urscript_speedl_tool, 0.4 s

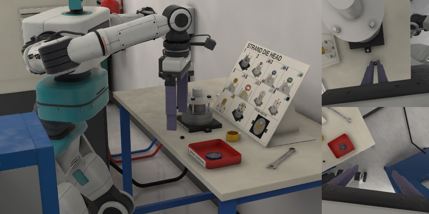R 35 481 1327, 0 100 0, -24 0 -97, 128. L 50 674 1981, 0 100 0, -92 0 -38, 12. Base. Camera 706, -1 32 95, 100 2 0

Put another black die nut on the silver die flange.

speedl(in_tool([0.000, 0.000, 0.000, 0.00, 0.00, 0.00]), a=5) # right
rq_move(0) # right
speedl(in_tool([0.004, -0.001, -0.171, 0.00, -0.01, -1.66]), a=5) # left
rq_move(254) # left
set_base([0.000, 0.000, 0.000])
